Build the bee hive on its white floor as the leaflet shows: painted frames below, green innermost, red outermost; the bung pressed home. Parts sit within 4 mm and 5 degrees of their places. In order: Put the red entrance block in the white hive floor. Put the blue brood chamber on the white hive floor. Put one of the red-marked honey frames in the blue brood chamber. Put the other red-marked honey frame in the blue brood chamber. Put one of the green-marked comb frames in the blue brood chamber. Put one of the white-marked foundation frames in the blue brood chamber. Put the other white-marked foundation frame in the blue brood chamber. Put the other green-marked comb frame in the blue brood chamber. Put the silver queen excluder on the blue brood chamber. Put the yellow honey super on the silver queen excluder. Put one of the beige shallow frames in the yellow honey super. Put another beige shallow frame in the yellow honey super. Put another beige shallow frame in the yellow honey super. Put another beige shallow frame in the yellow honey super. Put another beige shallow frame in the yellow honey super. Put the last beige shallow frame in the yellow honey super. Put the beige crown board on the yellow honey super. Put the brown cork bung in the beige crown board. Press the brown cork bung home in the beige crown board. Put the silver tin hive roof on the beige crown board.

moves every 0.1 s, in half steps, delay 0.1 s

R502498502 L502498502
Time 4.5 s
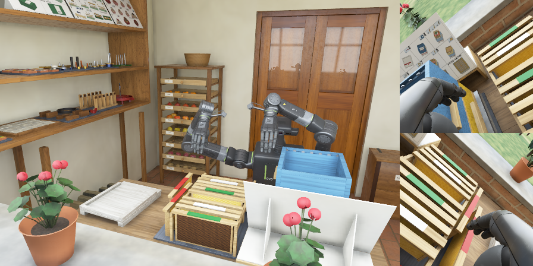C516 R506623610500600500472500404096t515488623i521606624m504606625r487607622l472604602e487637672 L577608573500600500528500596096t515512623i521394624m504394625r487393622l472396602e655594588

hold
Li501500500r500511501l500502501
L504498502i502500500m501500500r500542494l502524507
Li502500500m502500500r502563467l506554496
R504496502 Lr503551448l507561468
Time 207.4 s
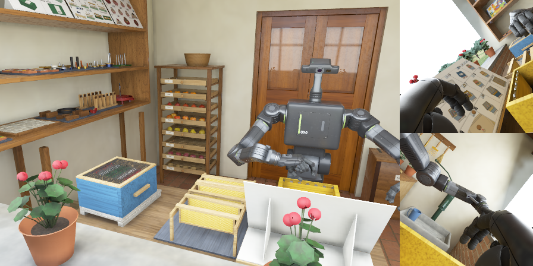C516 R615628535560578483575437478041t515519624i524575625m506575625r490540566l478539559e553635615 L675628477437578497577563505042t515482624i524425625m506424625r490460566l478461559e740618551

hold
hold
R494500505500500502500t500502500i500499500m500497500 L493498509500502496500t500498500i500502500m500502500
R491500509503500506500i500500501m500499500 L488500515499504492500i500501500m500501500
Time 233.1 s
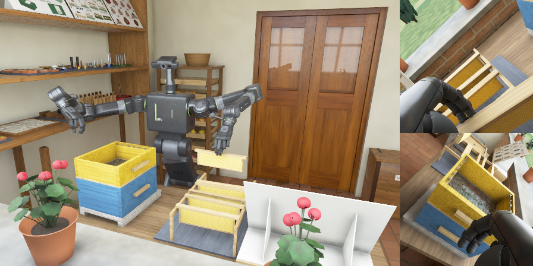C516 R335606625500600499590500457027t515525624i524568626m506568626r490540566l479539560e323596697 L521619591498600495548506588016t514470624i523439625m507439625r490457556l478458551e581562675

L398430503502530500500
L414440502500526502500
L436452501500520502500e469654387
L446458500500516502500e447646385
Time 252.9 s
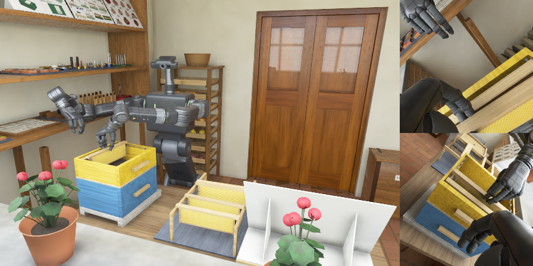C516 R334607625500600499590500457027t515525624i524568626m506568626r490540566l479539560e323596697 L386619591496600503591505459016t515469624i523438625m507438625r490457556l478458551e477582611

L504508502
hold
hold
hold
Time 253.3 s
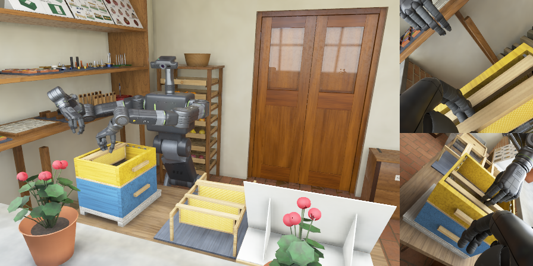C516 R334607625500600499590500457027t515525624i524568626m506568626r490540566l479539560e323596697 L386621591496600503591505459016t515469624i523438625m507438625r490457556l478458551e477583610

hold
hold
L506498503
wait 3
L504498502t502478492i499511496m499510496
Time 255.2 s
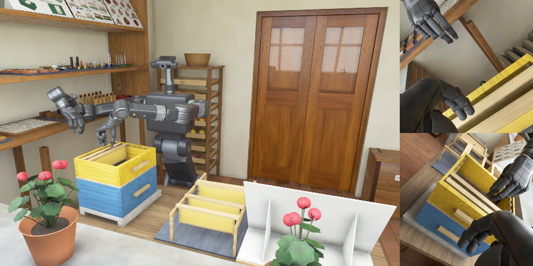C516 R334607625500600499590500457027t515525624i524568626m506568626r490540566l479539560e323596697 L386613591496600503591505459027t515474624i523432626m507432625r490459561l478460555e477578611

L502496502l501501504
hold
L510496499500496500500r500500502
L525498493500492500500r500499501l500500501
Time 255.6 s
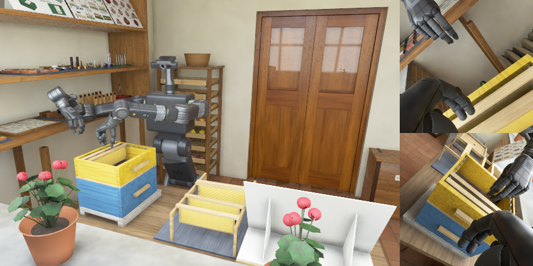C516 R334607625500600499590500457027t515525624i524568626m506568626r490540566l479539560e323596697 L386613591496600503591505460027t515474624i524432626m507432625r490461565l479461559e477578611

L550498482500484500500r500499501
L579498469500474500500r500499501
L602498459500464500500e612496477
L614498453500460500500e623490486
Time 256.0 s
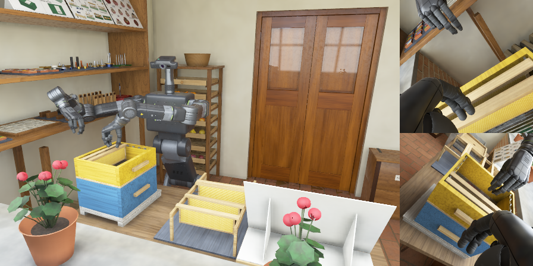C516 R334607625500600499590500457027t515525624i524568626m506568626r490540566l479539560e323596697 L399613585496600502597504475027t515474624i524432626m507432625r490460566l478461560e493578607

L616498455500460500500e620492495
L616498455500460500500e611494502
L614496455500460500500e604494509
L614498453500460500500e598494515
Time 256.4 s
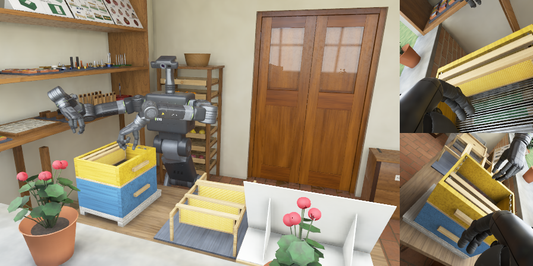C516 R334607625500600499590500457027t515525624i524568626m506568626r490540566l479539560e323596697 L421613576496600501600504502027t515474624i524432626m507432625r490460566l478461560e516577607

L616498453500460500500e593496520
L618498453500460500500e591496526
L616502453500460500500e581500527
L614508453500460500500e576500530
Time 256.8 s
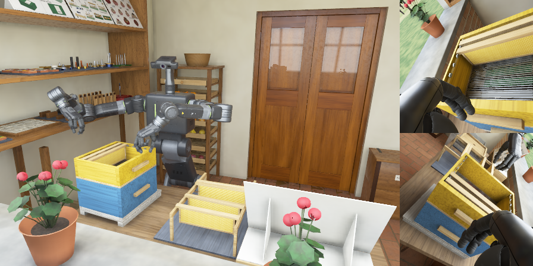C516 R334607625500600499590500457027t515525624i524568626m506568626r490540566l479539560e323596697 L443613567495600500596505528027t515474624i524432626m507432625r490460566l478461560e534576612

L608520456500462500500
L606534456500464498500
L602548459500464498500
L602552459500464498500
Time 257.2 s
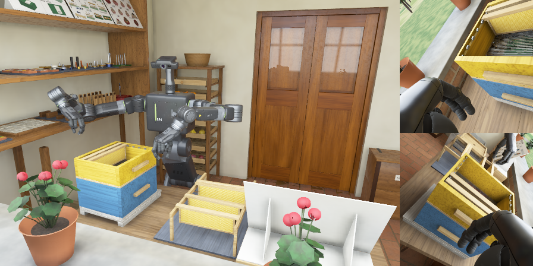C516 R335607625500600499590500457027t515525624i524568626m506568626r490540566l479539560e323596697 L463619558496600499586504551027t515474624i524432626m507432625r490460566l478461560e547579619

L600552459498464500500
L602554459498464500500e541516528
L602554459498464500500e537510528
L600552459500464500500e531514523
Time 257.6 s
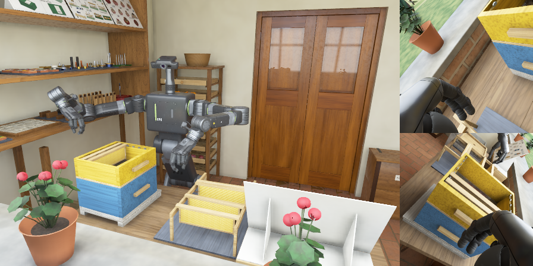C516 R335607625500600499590500457027t515525624i524568626m506568626r490540566l479539560e323596697 L483630550496600497571505570027t515474624i524432626m507432625r490460566l478461560e556582624

L600554459500464498500e526518521
L600552459500464498500e520516518
L602554459498464498500
L600552461498466500500
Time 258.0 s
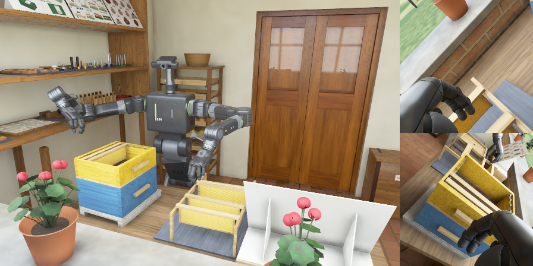C516 R335607625500600499590500457027t515525624i524568626m506568626r490540566l479539560e323596697 L502641542498600497552504585027t515474624i524432626m507432625r490460566l478461560e560585628

L591554466498468500500
L571554472498474500500
L546548483500482498500
L521536492
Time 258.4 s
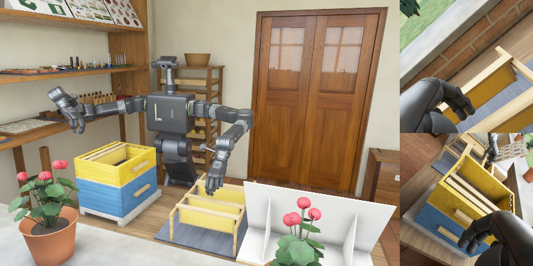C516 R335607625500600499590500457027t515525624i524568626m506568626r490540566l479539560e323596697 L517651536498600496536505593027t515474624i524432626m507432625r490460566l478461560e561589629

L506520497
hold
hold
hold
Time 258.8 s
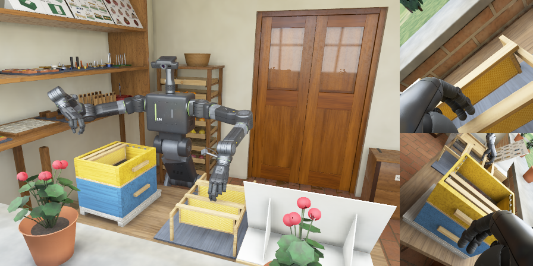C516 R335607625500600499590500457027t515525624i524568626m506568626r490540566l479539560e323596697 L518654535499600496535504593027t515474624i524432626m507432625r490460566l478461560e560590629

hold
hold
L496498502
L494498503
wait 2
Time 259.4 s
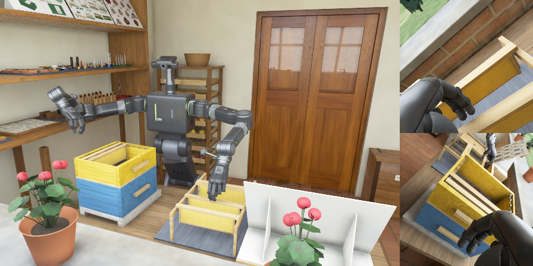C516 R335607625500600499590500457027t515525624i524568626m506568626r490540566l479539560e323596697 L517654535499600496535504593027t515474624i524432626m507432625r490460566l478461560e560590628

hold
L500498502498500502500
L500500500
L500502500
L498506500
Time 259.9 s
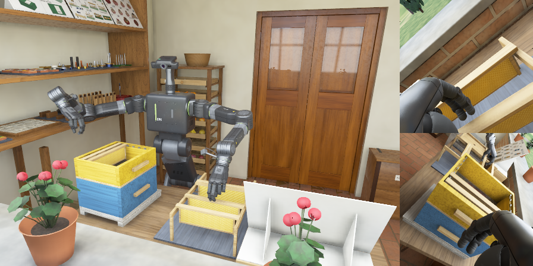C516 R335607625500600499590500457027t515525624i524568626m506568626r490540566l479539560e323596697 L517655535498600495535505593027t515474624i524432626m507432625r490460566l478461560e560590629

L498510502
L500512502
L500510502
L500508502
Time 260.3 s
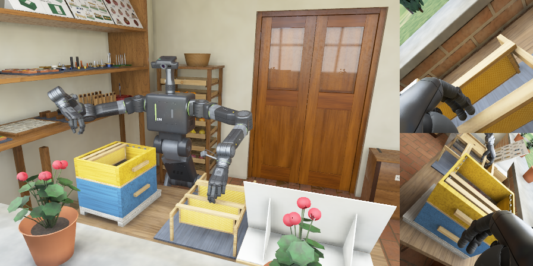C516 R335607625500600499590500457027t515525624i524568626m506568626r490540566l479539560e323596697 L517657535498600495535505593027t515474624i524432626m507432625r490460566l478461560e560591628

hold
hold
hold
Lt500497500i500504500m499503500
Lt500495500i500506500m499505500
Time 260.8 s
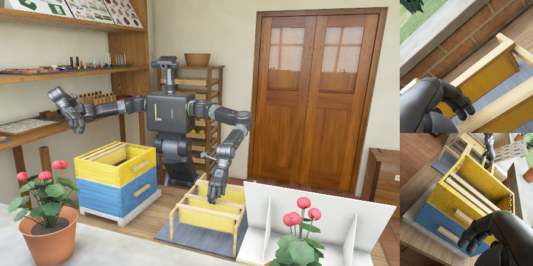C516 R335607625500600499590500457027t515525624i524568626m506568626r490540566l479539560e323596697 L517658535498600495535505593026t515474624i524433626m507433625r490460566l478461560e560591628

Lt500495500i500506500m500505500
Lt500495500i500506500m500505500
Lt500499499i499502499m500501499
Lt501488497i498506498m500505498r500500499l501500499
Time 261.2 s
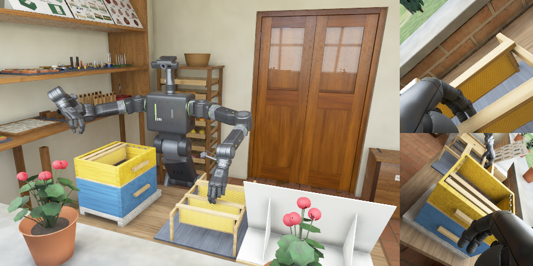C516 R335607625500600499590500457027t515525624i524568626m506568626r490540566l479539560e323596697 L517658535498600495535505593019t515472625i524438626m506437626r490460566l478461560e560591628

Lt503477492i498510496m500509495r500500497l501500497
Lt504471489i498514495m499513494
Lr500500497l501500497
Li498515494r500500497l501500497
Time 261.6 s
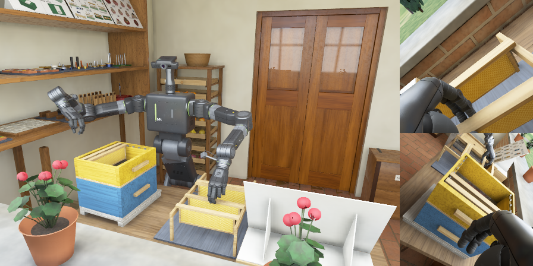C516 R335607625500600499590500457027t515525624i524568626m506568626r490540566l479539560e323596697 L517658535498600495535505593016t515469624i524438625m506438625r490460563l479461557e560591628

Li498515495
Lr500500497l500500498
Lt503473489r500500497l500500498
hold
